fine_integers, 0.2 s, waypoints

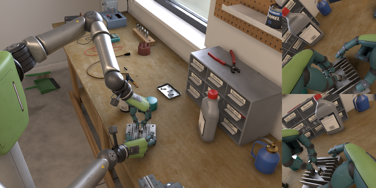R 539 166 49, -11 91 -40, 99 12 1, 87, tips 15 -3 124, 23 100 126, 6 99 125, -10 43 56, -22 42 51. L 536 213 79, 0 -1 -100, -100 -5 0, 6, tips 21 -35 124, 24 -57 125, 6 -55 125, -10 -43 56, -22 -42 51. Camera 682 -644 887, -13 79 -60, 99 16 -1
53887,16586,4932,-14001,-15806,-9198,8702,1496,-252,12426,2337,9977,12575,648,9924,12529,-1039,4303,5594,-2213,4198,5079,53589,21287,7938,22741,-21580,61,591,2084,-3502,12401,2382,-5708,12520,605,-5478,12489,-1042,-4323,5616,-2203,-4188,5122

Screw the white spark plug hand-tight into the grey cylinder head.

52821,17474,7999,-13929,-15810,-9188,9600,1497,-1014,12331,2334,10483,12481,681,10572,12529,-1038,4242,6009,-2166,4040,5537,53585,24550,9543,22155,-21090,1145,3561,1668,-1859,12403,2384,-7245,12522,605,-7435,12485,-1041,-4161,6130,-2156,-4030,5530
